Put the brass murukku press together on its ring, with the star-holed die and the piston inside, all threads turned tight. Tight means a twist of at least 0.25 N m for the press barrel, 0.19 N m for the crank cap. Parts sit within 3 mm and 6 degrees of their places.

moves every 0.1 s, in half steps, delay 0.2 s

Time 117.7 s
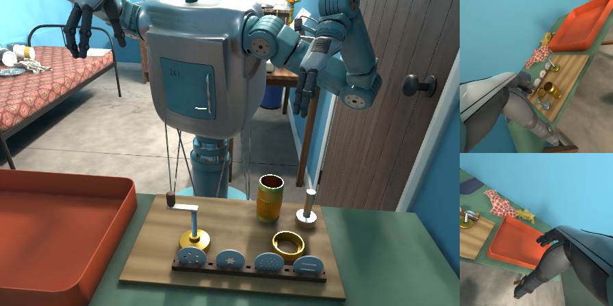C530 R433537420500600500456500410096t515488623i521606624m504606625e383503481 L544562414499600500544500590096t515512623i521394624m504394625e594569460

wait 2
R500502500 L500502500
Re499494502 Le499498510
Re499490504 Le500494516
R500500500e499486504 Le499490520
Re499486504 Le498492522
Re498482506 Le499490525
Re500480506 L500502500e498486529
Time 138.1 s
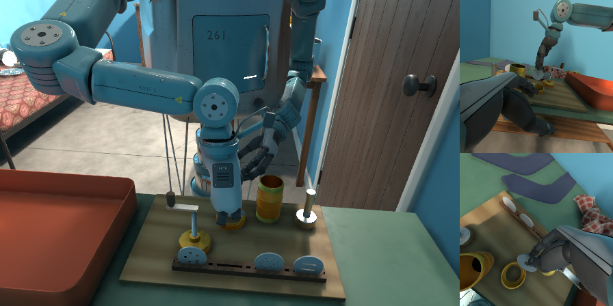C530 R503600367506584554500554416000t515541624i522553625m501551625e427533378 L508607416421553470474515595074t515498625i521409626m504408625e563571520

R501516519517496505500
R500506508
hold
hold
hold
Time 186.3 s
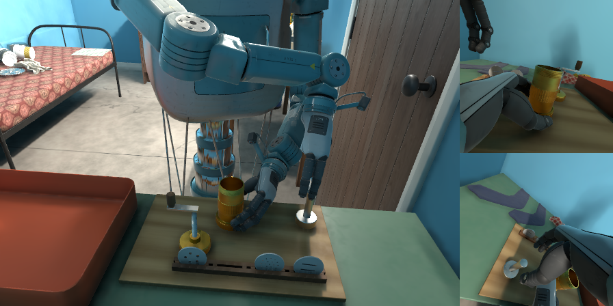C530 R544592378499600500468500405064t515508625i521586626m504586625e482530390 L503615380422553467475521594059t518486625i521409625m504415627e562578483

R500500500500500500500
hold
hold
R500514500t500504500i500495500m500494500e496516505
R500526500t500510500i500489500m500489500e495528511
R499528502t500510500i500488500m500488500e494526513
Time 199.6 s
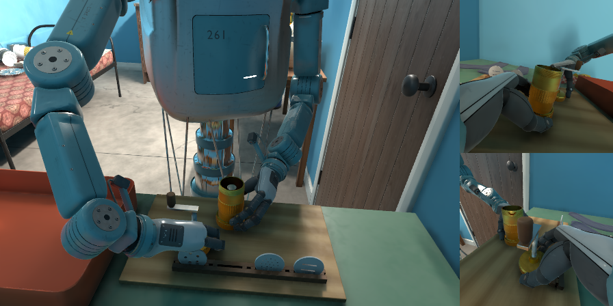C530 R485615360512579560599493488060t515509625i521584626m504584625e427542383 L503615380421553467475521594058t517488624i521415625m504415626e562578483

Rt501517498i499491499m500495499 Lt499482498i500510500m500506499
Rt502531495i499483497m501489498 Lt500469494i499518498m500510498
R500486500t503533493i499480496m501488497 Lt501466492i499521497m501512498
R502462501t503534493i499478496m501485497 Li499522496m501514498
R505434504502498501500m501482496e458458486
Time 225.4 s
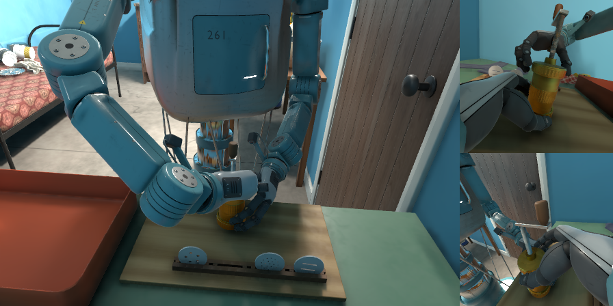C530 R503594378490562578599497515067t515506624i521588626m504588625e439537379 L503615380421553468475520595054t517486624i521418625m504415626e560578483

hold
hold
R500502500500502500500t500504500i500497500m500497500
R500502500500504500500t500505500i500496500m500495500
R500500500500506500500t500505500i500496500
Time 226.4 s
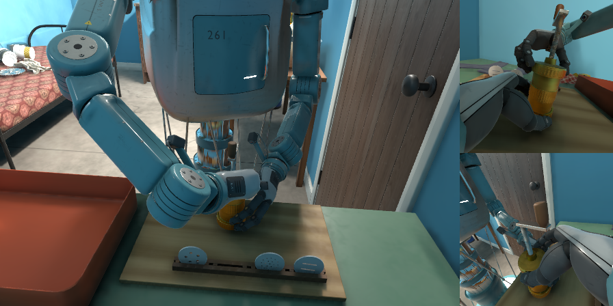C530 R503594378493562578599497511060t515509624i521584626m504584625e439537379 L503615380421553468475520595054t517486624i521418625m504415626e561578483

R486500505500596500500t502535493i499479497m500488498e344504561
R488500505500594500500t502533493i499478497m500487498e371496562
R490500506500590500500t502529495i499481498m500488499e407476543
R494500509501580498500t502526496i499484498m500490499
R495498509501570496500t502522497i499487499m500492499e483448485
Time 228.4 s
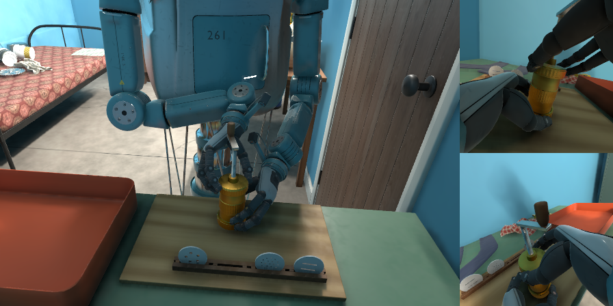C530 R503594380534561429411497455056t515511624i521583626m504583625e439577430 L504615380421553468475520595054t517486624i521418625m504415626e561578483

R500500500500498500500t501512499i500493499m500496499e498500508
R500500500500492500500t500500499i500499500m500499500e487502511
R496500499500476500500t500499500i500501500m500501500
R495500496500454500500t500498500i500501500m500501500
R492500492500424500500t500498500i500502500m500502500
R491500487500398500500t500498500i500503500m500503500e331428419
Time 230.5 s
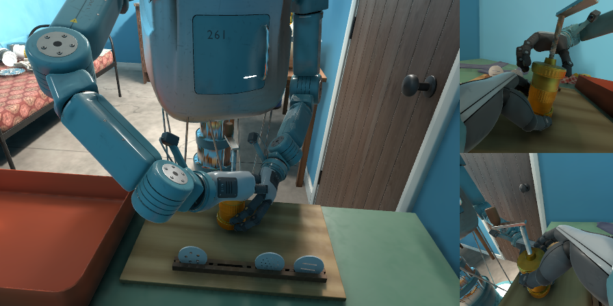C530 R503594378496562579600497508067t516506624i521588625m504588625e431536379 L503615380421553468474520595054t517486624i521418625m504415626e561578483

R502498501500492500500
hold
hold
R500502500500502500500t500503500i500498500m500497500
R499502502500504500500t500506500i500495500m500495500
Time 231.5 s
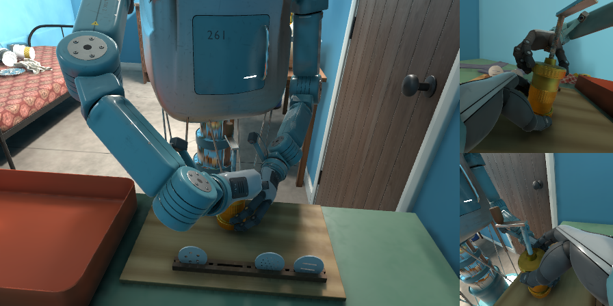C530 R504594378488561578598497518060t515508624i521583626m504583625e442537379 L503615380421553468475520595054t517486624i521418625m504415626e561578483

R487502503500590500500t503538491i499477496m500488497e336500540
R486500505500598500500t502535493i499479497m500490498e342504561
R488500505498594499500t502533493m500488498
R490500506498590499500t502529494i499481497m500490498
R494498507501580498500t501526496i499484498m500491499
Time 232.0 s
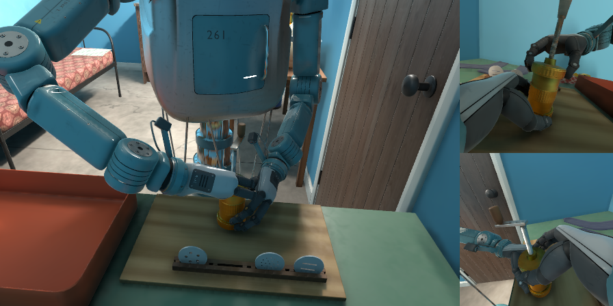C530 R503594378540562568587498451056t515511624i522582625m504583625e409537386 L503615380421553468475520595054t517486624i521418625m504415625e561578483

R496496507501570496500t501522497i499486499m500493499e482454489
R496498505501566496500t501518498i499488499m500494499e496482493
R498500506498572499500t502515498i499490499m501494499e500526515
R499500510498586501500i499491499m501495499e508576538
R501500513499596502500t502517498i499490499m501494499e531620562
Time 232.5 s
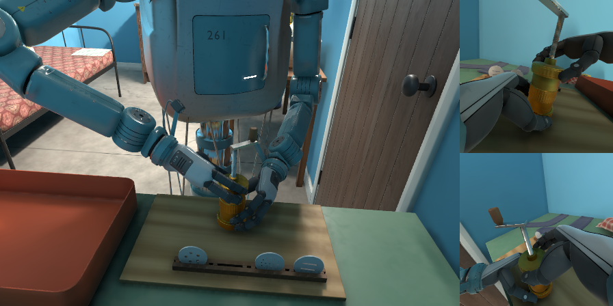C530 R503594379574561528538497407057t514511624i521582626m504583625e396530390 L504615380421553468475520595054t517486624i521418625m504415625e561578483

R503500513500604500500t503521498i499488499m500493499e563654588
R503500511498610499500t503523497i499486498m500492499e606658599
R507500512498612499500t503524497i500485498e644644612
R509500511498610499500e663618632
R508500508501594498500t503523497m501492499e649580630
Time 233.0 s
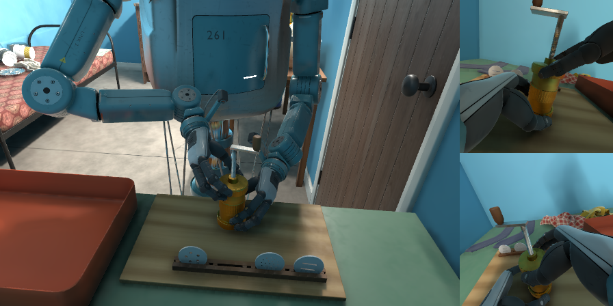C530 R503594379568561461453496412056t515511624i521582625m503582625e408559406 L503615380421553468475520595054t517486624i521418625m504415625e561578483

R507500506500572500500e619544603
R503500503500540500500t503522498i499487499e571518559
hold
hold
hold
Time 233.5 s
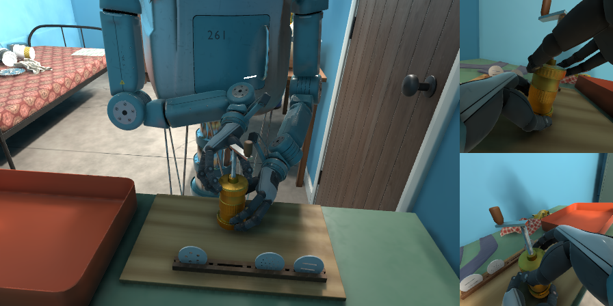C530 R503594380533561428410497456057t515511624i521582625m504583625e439577432 L504615380421553468475520595054t517486624i521418625m504415625e561578483

R500500500499498502500t501511499i500493499m500496499
R498500499499492502500t500500499i500499500m500499500e489502511
R497500497500476500500t500499500i500501500m500501500e459502514
R495500496500456500500t500499500i500502500m500502500
R493500494500430500500t500499500i500502500m500503500
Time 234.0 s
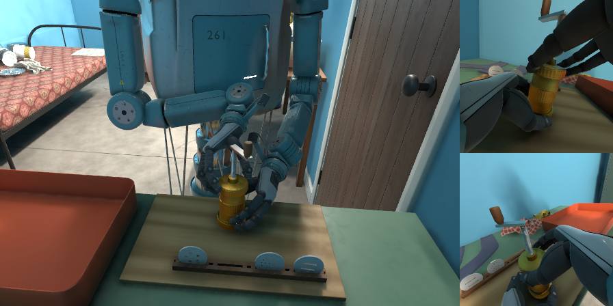C530 R503594380536561430412496452059t515509624i521583625m504583625e439577433 L503615380421553468475520595054t517486624i521418625m504415625e561578483

R492502492500408500500t500498500i500503500m500503500
R491500489500396500500t500497500i500503500m500503500e335410407
R492500490500394500500e354380390
R495500488502394501500e388368395
R497502489504398501500i500501500e427376410
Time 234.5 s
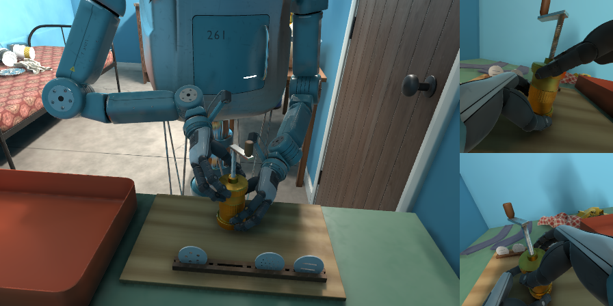C530 R503594379573562470466496406066t515506624i521587625m504587625e408568422 L503615380421553468474520595054t517486624i521418625m504415625e561578483

R497498489502414501500e466394420
R499496489501430498500t500501500e496410422
R501498488502438501500e516424426
R504500486502434501500
R506498485500420500500e556454432
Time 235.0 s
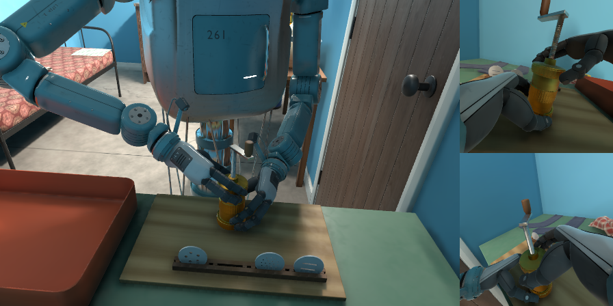C530 R503594379573562530541496409067t515505624i521588625m504588625e392539399 L503615380421553468474520595054t517486624i521418625m504415625e561578483

R508500488499406502500e579480439
R508502492501400504500e604506445
R512500495501400502500e628524456
R513500497499404502500e647536472
R512500501499408502500e664530485
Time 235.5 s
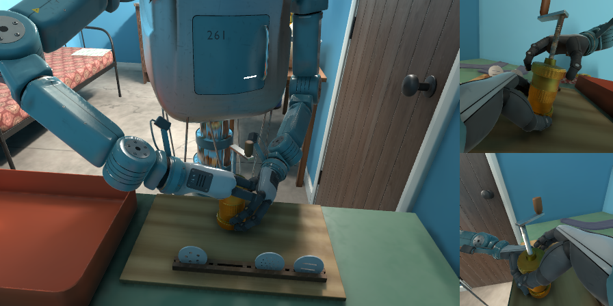C530 R503594378531562572593497462067t515506624i521588625m504588625e408531383 L503615380421553468475520595054t517486624i521418625m504415625e561578483

R511502505502420501500e665516495
R509500505502434501500e654502507
R505498504500460500500e601498511
hold
hold
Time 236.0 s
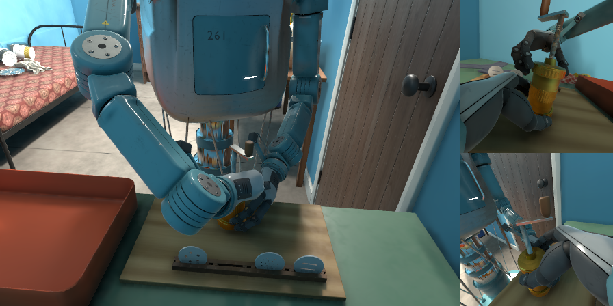C530 R504594378478562575595498530067t515506624i521588625m504588625e447537379 L503615380421553468475520595054t517486624i521418625m504415625e561578483

hold
hold
Rt500505500i500495500m500495500
R500500500500502500500t500510500i500490500m500490500
R500500500500506500500t500509500i500495500m501497500
R498500499500512500500t501520498i499489499m501495499
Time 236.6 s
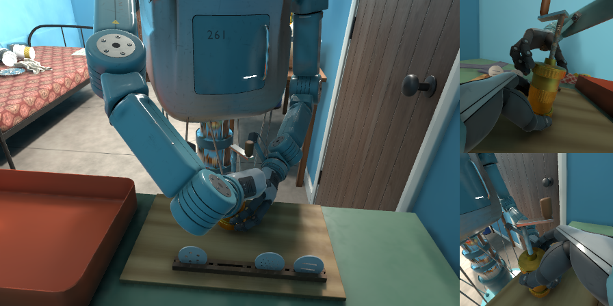C530 R504594378475562575594498533065t515507624i521587625m504587625e453536380 L504615380421553468474520595054t517486624i521418625m504415625e561578483

R494502498500528500500t502534493i499480497m501490497
R494502498500548500500t503536492i499478497m500488498
R490502499500568500500t503538490i499475495m500485497
R489500501500584500500e334496523
R486502505500594500500e335496542
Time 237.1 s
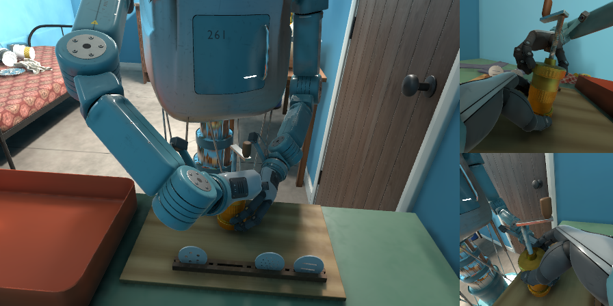C530 R503594378490562578599498514056t515512624i522583625m504583625e439537379 L504615380421553468475520595054t517486624i521418625m504415625e561578483

R488502507500600500500t503536491i499477496m500487497e351500561
R488502507500596500500t502533493i499480497m500488498
R492502506501582498500t502530494i499482497m500489498
R496500507501570498500t502528495i499483498m500490499
R498500508501566498500t502526496i499484498m500491499e498452479
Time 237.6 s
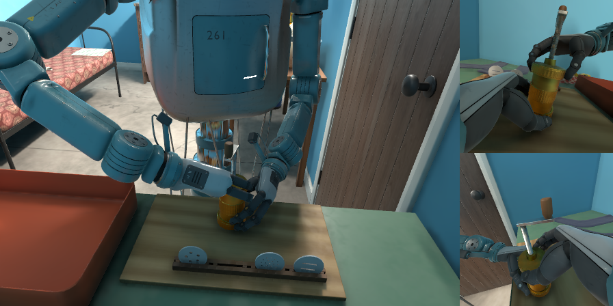C530 R503594378549563561579498439056t515511624i522582625m504583625e401536390 L503615380421553468475520595054t517486624i521418625m504415625e561578483

R498500508501574498500t502525496i499485498e508484488
R497502510500580500500t503524496e509538513
R499502512499586502500t503526496e517586536
R503502513499594502500t504529495i499482498m501490498e538626560
R505502514499594502500t504532494i499480497m501488498e561644579 Lt501468492m501513498
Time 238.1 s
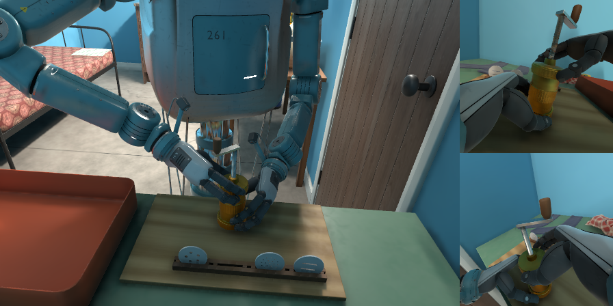C530 R503594379577561518525497403057t514511624i521582625m503583625e397531390 L504615380421553468475520595054t517486624i521418625m504415625e561578483

R503504511499582502500t505533494e574628578
R502506507500564500500t507533493m500488497
R501506502500536500500t507531494
R498506501499516502500t508530494i498483497
Rt509529495
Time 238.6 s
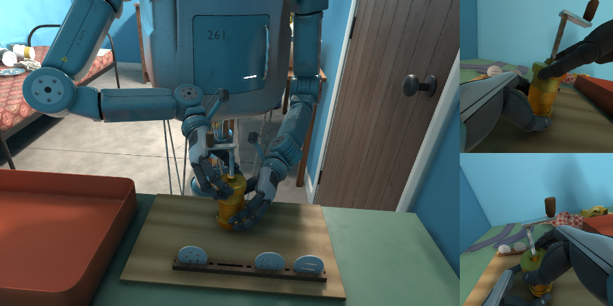C530 R503594380570561464456498410055t512512624i522581626m505584626e411560405 L503615380421553469476520595054t515485624i522418625m505414626e561578483

Lt504468493m500515498
Rt508525496i498485498m499489498 Lt504471494i498520496m500514498
Rt504511499i499493499m500495499 Lt502487498i499509499m500506499
Rt499500500i500501500m500501500 Lt499500500i500499500m500500499
Rt500499500 Lt500501500m500499500
R500504500t499499500i500502500m500502500 Lt499502500i500499500m500499500
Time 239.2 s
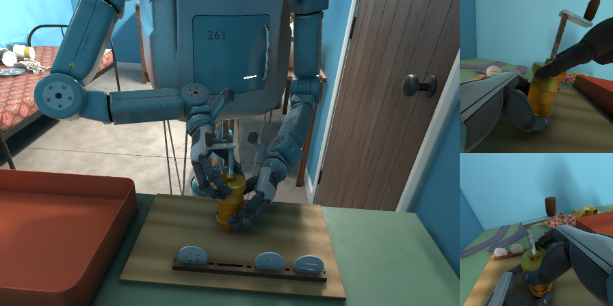C530 R503594380568561460452497412056t513512624i523581626m504584626e413562406 L503615380421553469477520595055t515485624i522417626m505414626e562578482

Rt499499500i500501500m500502500 Lt498502500i500499500m500498500
Rt499497500i500503500m500504500 Lt498504500i500497500m500496500
Rt501491500i499509500m500509500 Lt497514500i499491500m500491500
Rt502491500i498510500 Lt497517500i499489500m499491500
Ri498506499m500504499 Lt497518499i499494500m499496500
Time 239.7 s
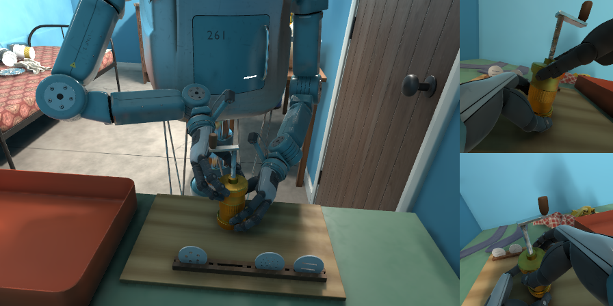C530 R503595379567562459450497413063t512508624i523585626m505587626e413562407 L503615380421553468475520595060t517488624i522414626m505411626e561578483

R500500500t502498500 Lt496514498i499500499m499501499
R490496499500480500500 L509494506t495510498i500502500m500503500
R473488499500452500500 L525480513t494507499i500501500m500503500
R446476492500432500500 L543462518501504496500t494503499
R425466486501424498500e360336472 L556450522504512493500t499495501e547492525
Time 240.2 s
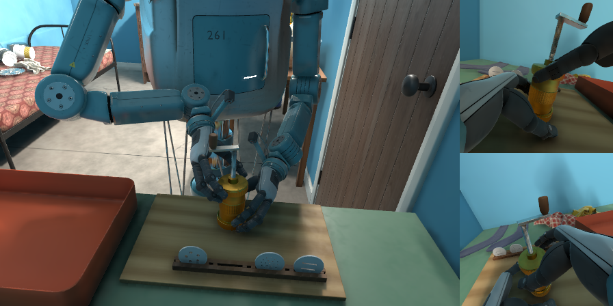C530 R502595380569562462454497411078t515500624i521593625m505593625e411561406 L504614380421553468474520595084t517505624i521407625m504405625e561578484

R408458481501432498500e375326495 L566446524509518490500t502492501
R399454475502450501500 L570444525511522489500t503493501
R407458477502468501500 L560450523509524488500
R427468480500482500500 L545464518507520489500t501498500
R456482488500490500500 L528478510506512493500
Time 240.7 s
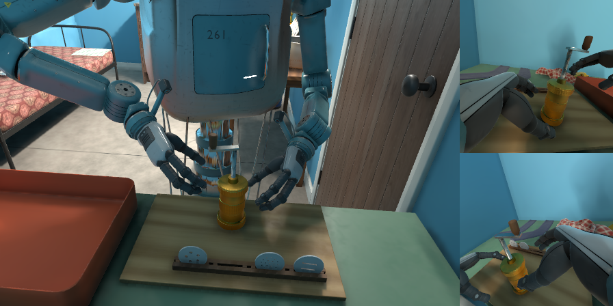C530 R484586377579562505508497400078t515500624i521593625m505593625e380525404 L519603386422559479486516598080t514502624i521407626m504407626e573575489

R481492493
hold
R500500500 L500500500
hold
L500500500
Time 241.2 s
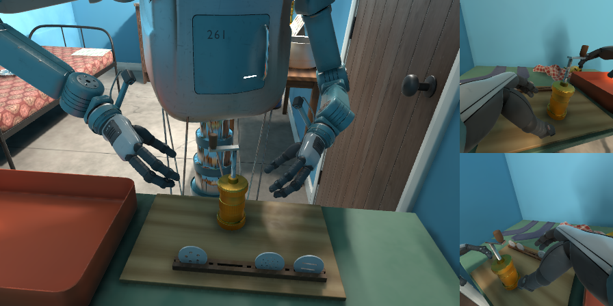C530 R473581375578562512517497402078t515500624i521593625m505593625e373515410 L525598389424564489497513599078t515500624i521407626m504407626e582572488

hold
hold
hold
hold
hold
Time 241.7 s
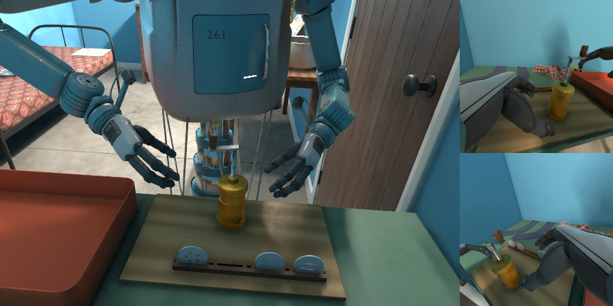C530 R473581375578562512517497402078t515500624i521593625m505593625e373515410 L525598389424564489496513599078t515500624i521407626m504407626e582572488

hold
hold
hold
hold
hold
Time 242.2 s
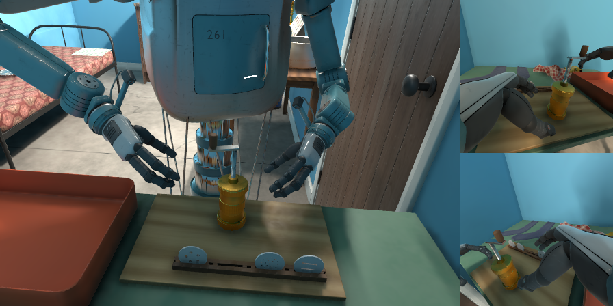C530 R473581375578562512517497402078t515500624i521593625m505593625e373515410 L525598389424564489496513599078t515500624i521407626m504407626e582572488

done
